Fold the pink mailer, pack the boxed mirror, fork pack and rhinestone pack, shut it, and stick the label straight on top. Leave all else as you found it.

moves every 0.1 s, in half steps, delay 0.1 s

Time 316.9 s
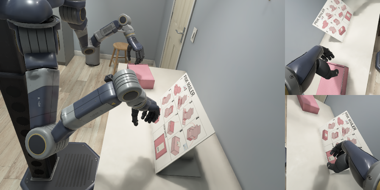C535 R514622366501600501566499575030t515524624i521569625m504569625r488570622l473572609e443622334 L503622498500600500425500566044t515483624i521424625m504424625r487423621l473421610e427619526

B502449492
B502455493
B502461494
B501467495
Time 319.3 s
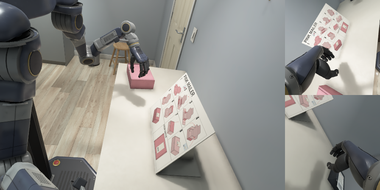C535 R520631278539589478588470536030t515524624i521569625m504569625r488570622l473572609e427630319 L508622467500600500427500569044t515483624i521424625m504424625r487423621l473421610e433619496

R504518404492526477500
R505518406492526477500
R504516404492524477500
R506516405492524477500
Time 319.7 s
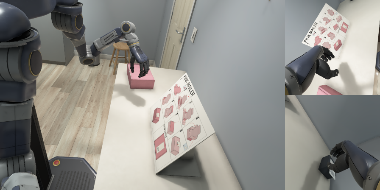C535 R521635256548580465588457521030t515524624i521569625m504569625r488570622l473572609e428631321 L508622467500600500427500569044t515483624i521424625m504424625r487423621l473421610e433619496

R506516405492524477500
R508516406492524477500
R509520407491526476500
R509530414492524477500
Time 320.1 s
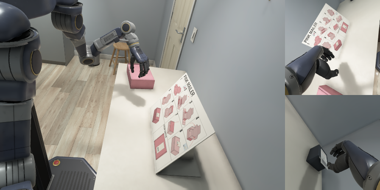C535 R523639234554569452582443508030t515524624i521569625m504569625r488570622l473572609e430630316 L508622467500600500427500569044t515483624i521424625m504424625r487423621l473421610e433619496

R510556443496516485500
R509574474498508493500
R506550495
R503514500
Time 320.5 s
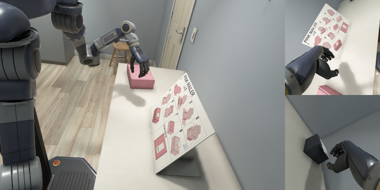C535 R525652223554563445577436501030t515524624i521569625m504569625r488570622l473572609e437628313 L508622466500600500427500569044t515483624i521424625m504424625r487423621l473421610e433619496

hold
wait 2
R499498502
R499496502
hold
